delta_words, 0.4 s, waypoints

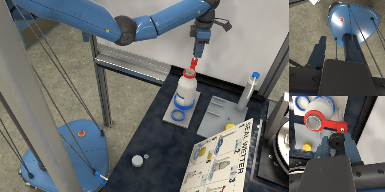R 230 645 833, 0 100 -1, 4 1 100, 31. L -278 742 1070, 0 100 0, 20 0 -98, 42. Base. Camera 915, 1 74 67, 100 -2 0

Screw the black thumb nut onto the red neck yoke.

R left 1 down 3 away 12 ccw 8 close 31 L right 0 B500500500
